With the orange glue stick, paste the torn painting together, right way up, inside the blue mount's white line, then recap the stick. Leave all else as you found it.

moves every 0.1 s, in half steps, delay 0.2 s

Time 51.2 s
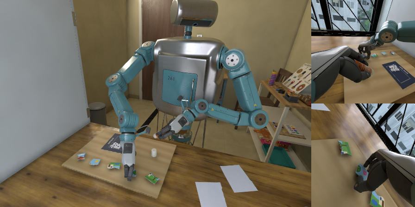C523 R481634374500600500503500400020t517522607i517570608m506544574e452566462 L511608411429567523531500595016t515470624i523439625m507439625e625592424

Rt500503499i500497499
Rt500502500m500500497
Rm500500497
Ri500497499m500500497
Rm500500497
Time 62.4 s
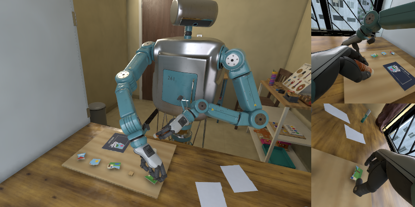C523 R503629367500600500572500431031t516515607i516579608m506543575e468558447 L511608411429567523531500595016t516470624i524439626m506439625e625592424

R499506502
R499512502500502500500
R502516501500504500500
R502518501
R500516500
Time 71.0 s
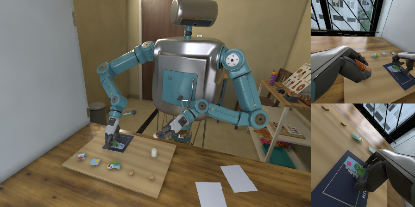C523 R452634422501600499467499406015t517525606i517567608m506543575e426559505 L511608411429567523531500595016t516470624i523439626m506439625e625592424

R498508499 Lt501477492
R500506500i500501500m500500499
hold
hold
R499502502t500500501 L487502505494512499500
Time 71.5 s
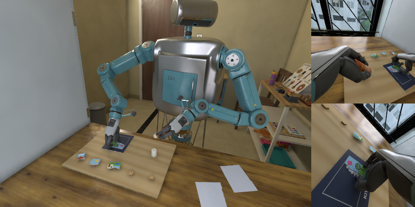C523 R452635421501600499467499406015t517526606i518567607m506543575e427560505 L511608411429567523531500595016t516470624i523439626m506439625e625592424

R499498502i499502501 L474502512487526496500
R499490502500502500500 L463502515479536492500
R501482503499506497500t500497501i499504501 L460504518476542490500
R501478507496514494500t499494500i499505500 L454504522475548492500
R503478513492522489500 L450506525473552491500e447474427
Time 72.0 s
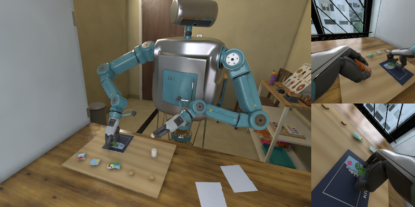C523 R452634422501600499466499406015t517526607i517569608m506543574e426560505 L507609413435571528545507589016t515470624i523440626m506439625e621591418

R502480519488534483500 L447504525471552490500e437470424
R501482525486544478500 L447504525471552490500
R503486530483550476500e505508540 L449504526471552490500
R506490532478554476500e509510540 L449504526471552490500
R506494532476556477500e514518540 L448504528471552490500
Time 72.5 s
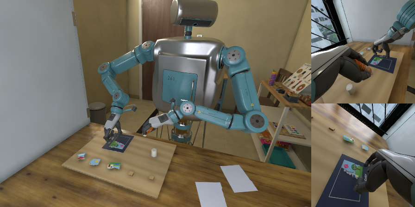C523 R453629425512599490444498417023t516520607i516574608m506543574e426560512 L495611419456584533580520556016t515470624i523440626m506439625e606585400

R506498532475556479500e517524537 L448506528471554490500
R507500535473556482500e522528533 L448506528471554490500
R510500534471558486500 L448504528471552490500
R512500535470558489500 L448504528471552490500
R511502532468556493500 L450506529471552490500
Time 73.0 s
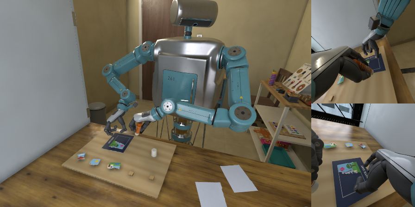C523 R455627433518590461411498454023t516520607i516574608m506543574e430564522 L482613426478595524598521507016t515470624i523440626m506439625e583572387

R512504530469554496500 L454510526473548491500
R512508526470550497500 L461514525478542491500
R512512521476540499500 L470520521481532493500
R507518517482532500500e547540510 L477522515487524496500
R504524511489520499500e541532511 L485524508492514498500
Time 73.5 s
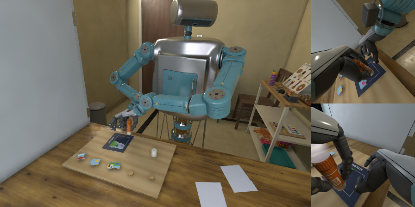C523 R457627440497574433400499503023t516520607i516574608m506543574e441577527 L470615433494600506592508461016t515470624i523440626m506439625e559557388

R504524506494510499500e530520511 L494524504496506500500
R501516503 L499516502t501477492i498512495m500510496
L500506500
R500502500500500500500 L500502500500500500500
hold
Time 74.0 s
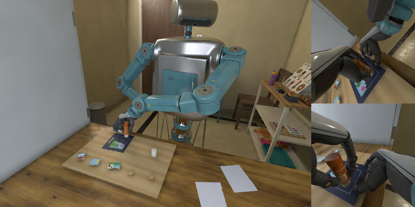C523 R457631443486567427402500519023t516520607i516574608m506543574e450584529 L467621435496600499586503450016t515470624i524440626m506439625e552557393

hold
R500504500 L501504498501500498500
R499510497e511508505 L501512498
R499516497e516512508 L500516500
R500516500e516510508 L499516502
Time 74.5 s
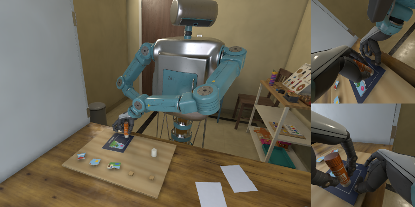C523 R457632443486567427402500519023t516520607i516574608m506543574e450584529 L467622435497600500586503449016t515470624i524440625m507439625e552557393

R500512500e514506507 L498512499
R500508500e514506507 L500508500
R500508500 L500506500501500498500
hold
hold
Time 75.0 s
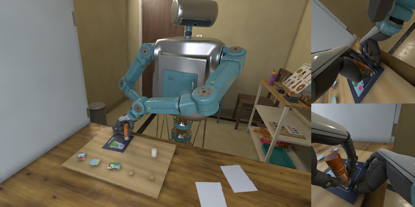C523 R457635442486567427402500519024t516520606i516574607m506543574e454586531 L467625435497600500586503449016t515470624i524440625m507439625e552559394

L490506502
Rt500501500 L480506504e489510519
Ri500499501 L475506506e486516524
L474506507e485516526
L474506507e483512525
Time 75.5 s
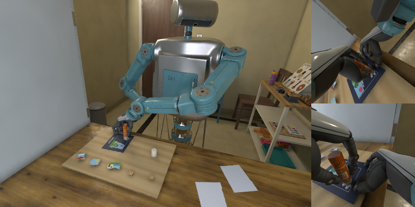C523 R457635442486567427402500519023t517520606i517574607m506543574e454586532 L465625435498600500586502449016t515470624i524440625m507439625e550559396

L472506506e482512527
L472506506e484512528
L478506505e486510524
Rt499501500i499500501 L494506495t503477492i498511496e500506509
L510506485e513504491
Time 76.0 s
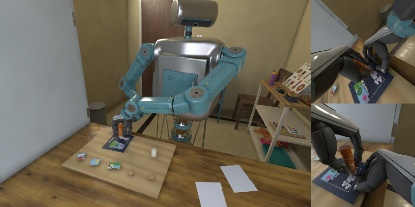C523 R457635442485567427402500519023t517520606i517573607m506543574e454586532 L458625437498600500586502449016t515470624i524440625m507439625e546562402

L520506477
L524506474500500500500
L524506474
Rt498500500 L523506476
Ri499501501 L525506477
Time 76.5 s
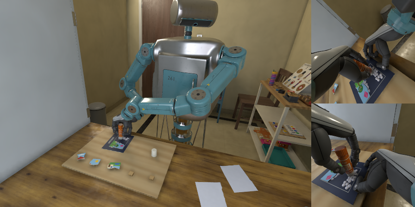C523 R457635442485567427402500519023t517521606i517573607m506543574e454586532 L460624434497600501586503449016t515470624i524440625m507439625e549563400

L522506477
L506506487
L488506501
L478506509
L475506510
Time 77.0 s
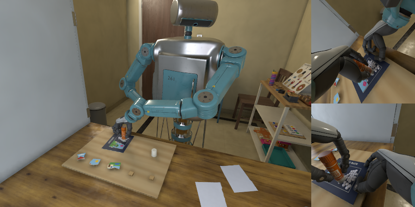C523 R457635442485567427402500519023t517521606i516573607m506543574e454586532 L464625429497600501586503449016t515470624i524440625m507439625e553564397

L476506513
L476506513
L474506512
L477506511
L491506500
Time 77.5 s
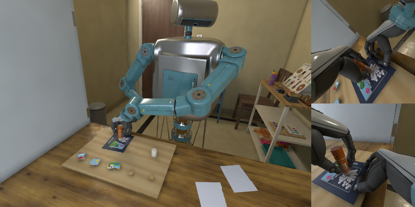C523 R457635442485567427402500519023t517521606i516573607m506543574e454586532 L458625432497600500586502449016t515470624i524440625m507439625e548563401

L507506490
Rt498499500 L515506483
L520506478
L521506479
Rt498499501 L521506479
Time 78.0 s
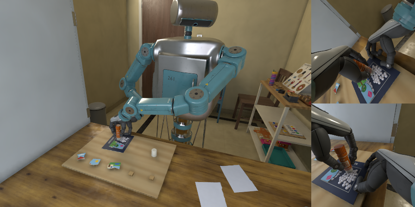C523 R457635442485567427402500519023t517521606i517573607m506543574e454586532 L457625432497600501586503449016t515470624i524440625m507439625e547563402

Ri499502502 L521506479e516498481
L520506478e518496482
R502508501 L520506478e518498482
Ri499502501 L519506480
Rt499499500 L513498486t503476492
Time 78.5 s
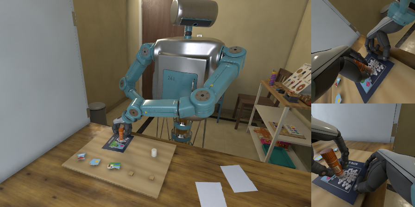C523 R457635442486567427402500519023t516520607i516573608m506543574e454586532 L462624427497600501586503449016t515470624i524440625m507439625e551563398

L506492492
L501492498
hold
hold
Ri499502501
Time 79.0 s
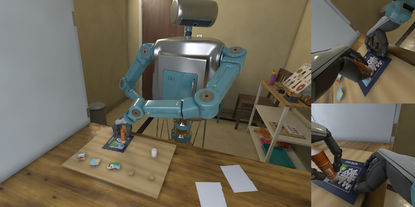C523 R457635442486567427402500519023t517521606i516573608m506543574e454586532 L464623425497600500586503449016t515470624i524439625m507438625e554562395

Rt500499500
hold
hold
L498500499
Rt500499500
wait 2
R502504501 L503488499502496501500
R500500500i499502502 L508478497505490503500
R499492497 L520474492512480503500
R498482495503496499500t500498500i499504501 L529476490517472506500
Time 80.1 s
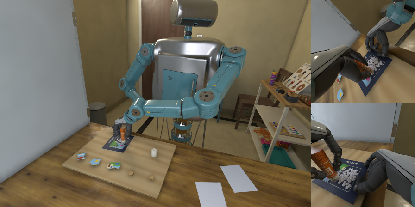C523 R457635442486567427402500519024t517520606i516574607m506543574e454586532 L464623425497600501587503450016t516470624i524439625m507438625e554562394

R495472484507486499500t499499500i499502499 L542480487522460506500
R487470471513478500500i500500498 L550484484527452509500
R480472455520466501500 L554488484530448511500
R477476442523456503500e443460467 L557490483530446511500
R475482432527448504500e438454458 L557490483530444511500
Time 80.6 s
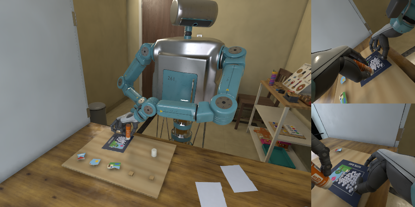C523 R456630439492571430401499511026t516519606i516577608m506543574e450584531 L473616422489598515597514479016t516470624i524439625m507438625e570566388

R474486427530444506500 L557490483530444511500
R473490424531442509500 L558492482531444509500
R473492424530442511500 L557492483531444509500
R474496425529442514500 L556490485530444511500
R476496426525442517500 L558490486530444511500
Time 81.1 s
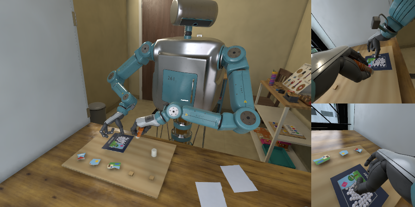C523 R451626422516586452406498465026t516519606i516576607m506543574e436573519 L487613418468590531592522532016t516470624i524439625m507438625e596581395

R477496424523442520500e479464421 L558492486530444511500
R479498425523444522500 L555492487530444511500
R478498427519444525500 L553492488529446510500
R481500430516446526500 L549492491527452509500
R483504438514452522500 L541494493522458509500
